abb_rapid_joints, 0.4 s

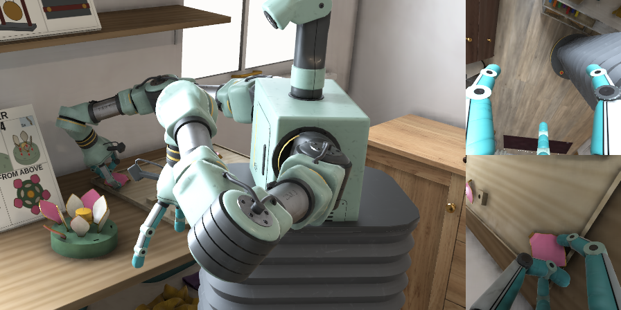R joints 75 54 -100 43 -142 116 101, 407 -648 34, -49 -30 -82, 70 43 -58, 43, tips 0 28 103, 29 17 146, -24 13 146. L joints 102 63 -68 144 -107 130 -51, 272 266 289, 0 0 -100, 0 -100 0, 142, tips 0 82 147, 71 -41 147, -71 -41 147. Torso joints 372. Base. Camera 346 1342 862, -13 -93 -35, -99 11 6
T_ROB_R: MoveAbsJ [74.8,53.6,-100.2,42.8,-141.6,116.2,101.5], vmax, fine, tool0;
T_ROB_R: g_MoveTo 43.4;
T_ROB_R: Set_thumb [0.0,28.3,102.7];
T_ROB_R: Set_index [28.6,17.0,146.3];
T_ROB_R: Set_middle [-23.9,13.5,145.6];
T_ROB_L: MoveAbsJ [102.0,63.5,-68.3,144.5,-107.0,130.3,-51.4], vmax, fine, tool0;
T_ROB_L: g_MoveTo 142.1;
T_ROB_L: Set_thumb [0.0,82.0,146.6];
T_ROB_L: Set_index [71.1,-41.0,146.5];
T_ROB_L: Set_middle [-71.1,-41.0,146.5];
Set_torso [372.0];
Set_base [0.0,0.0,0.0];

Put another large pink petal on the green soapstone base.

T_ROB_R: MoveAbsJ [75.3,53.7,-100.5,43.1,-141.8,116.6,101.3], vmax, fine, tool0;
T_ROB_R: g_MoveTo 43.2;
T_ROB_R: Set_thumb [0.0,28.3,102.9];
T_ROB_R: Set_index [28.0,17.5,146.3];
T_ROB_R: Set_middle [-23.6,12.9,145.6];
Set_base [-0.1,-0.1,0.0];
